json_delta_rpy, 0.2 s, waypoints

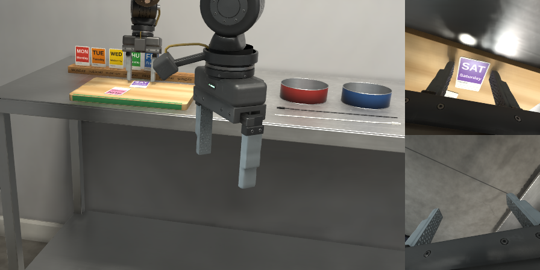R 448 -452 134, 0 0 -100, 0 100 0, 110. L 648 406 36, -10 -16 -98, 85 -52 0, 61. Base. Camera 124 -1000 400, 44 83 -34, 89 -45 4

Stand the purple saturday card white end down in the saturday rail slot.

{"right": {"position": {"x": 0.0, "y": -0.2, "z": -0.1}}, "left": {"position": {"x": 0.0, "y": 0.0, "z": -6.0}, "rotation": {"roll": 0.0, "pitch": -0.1, "yaw": 0.1}}, "base": {"forward": 0.2, "left": 0.0, "turn_left": -0.1}}
